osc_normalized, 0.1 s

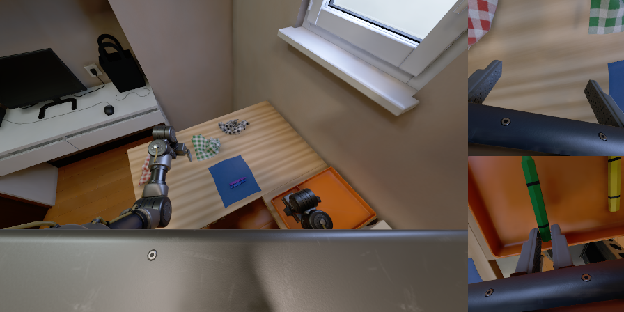R 286 -263 64, 4 -8 -100, -89 -46 0, 15. L 542 291 114, 0 0 -100, 0 -100 0, 110. Base. Head 0 58. Camera 118 0 829, 53 0 -85, 0 -100 0

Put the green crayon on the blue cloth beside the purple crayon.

[0.101, 0.077, 0.004, 0.000, 0.000, 0.000, 0.78, 0.000, 0.000, 0.000, 0.000, 0.000, 0.000, -1.00, 0.000, 0.000, 0.000, 0.000, 0.000]
